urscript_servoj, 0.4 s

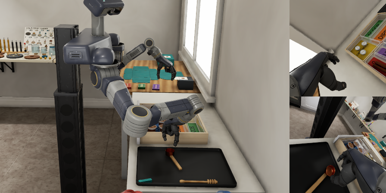R joints 58 72 -92 92 108 -91 -93, 372 -197 857, -1 -2 -100, -60 80 -1, 33, tips 15 14 124, 15 80 125, 6 43 75, -10 40 66, -21 39 60. L joints 93 62 -58 106 77 -90 -15, 397 421 982, 0 0 -100, -97 26 0, 70, tips 15 -4 124, 24 -89 126, 6 -89 125, -10 -40 66, -21 -39 60. Torso joints 541. Base. Camera 211 -1525 1531, 3 94 -33, 100 -2 2
servoj([1.0057, 1.2534, -1.6130, 1.5971, 1.8883, -1.5815, -1.6155]) # right
rq_move(168) # right
set_thumb([0.015, 0.014, 0.124]) # right
set_index([0.015, 0.080, 0.125]) # right
set_middle([0.006, 0.043, 0.075]) # right
set_ring([-0.010, 0.040, 0.066]) # right
set_little([-0.021, 0.039, 0.060]) # right
servoj([1.6270, 1.0783, -1.0106, 1.8457, 1.3481, -1.5649, -0.2604]) # left
rq_move(68) # left
set_thumb([0.015, -0.004, 0.124]) # left
set_index([0.024, -0.089, 0.126]) # left
set_middle([0.006, -0.089, 0.125]) # left
set_ring([-0.010, -0.040, 0.066]) # left
set_little([-0.021, -0.039, 0.060]) # left
set_torso([0.541])
set_base([0.000, 0.000, 0.0000])

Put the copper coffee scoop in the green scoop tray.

servoj([1.0127, 1.1828, -1.6674, 1.5443, 1.8254, -1.5415, -1.6974]) # right
rq_move(169) # right
set_index([0.015, 0.079, 0.125]) # right
set_middle([0.006, 0.044, 0.074]) # right
set_ring([-0.009, 0.040, 0.066]) # right
rq_move(67) # left
set_middle([0.006, -0.090, 0.125]) # left
